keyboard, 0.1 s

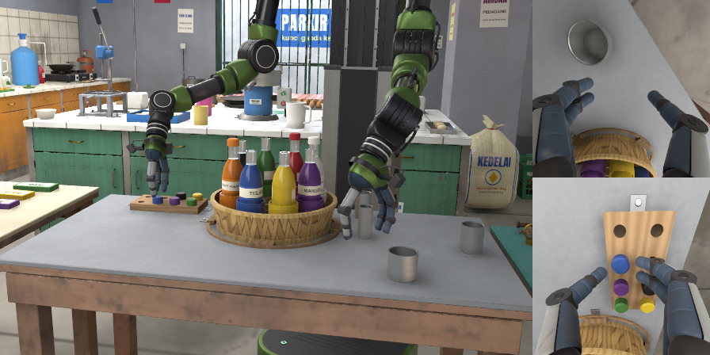R -303 389 1518, 0 100 0, 11 0 99, 40, tips 0 -29 145, 12 28 147, -12 28 147. L 207 352 1075, 0 100 0, -84 0 -54, 76, tips 0 47 146, 12 -46 147, -12 -46 147. Base. Camera 1210, 0 23 97, 100 -1 0

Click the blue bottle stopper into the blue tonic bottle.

R> d1 f7 s1 x9 thumb 0 3 0 index 0 -3 0 middle 0 -3 0
